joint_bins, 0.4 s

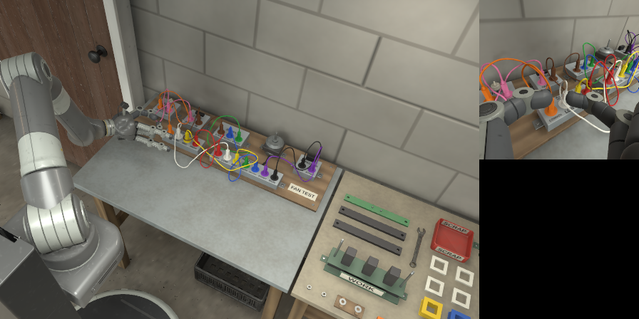R joints -49 63 -12 103 105 -75 97, 671 169 145, 81 -54 -23, -56 -83 0, 17, tips 0 -21 158, 30 122 159, 0 19 160, -30 123 159. Torso joints 844. Base. Camera -219 -559 1289, 59 25 -77, 46 -89 6

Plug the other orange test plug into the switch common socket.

91 65 79 204 103 213 104 28 128 128 128 128 129 127 128 128 128 128 129 126 128 128 128 128
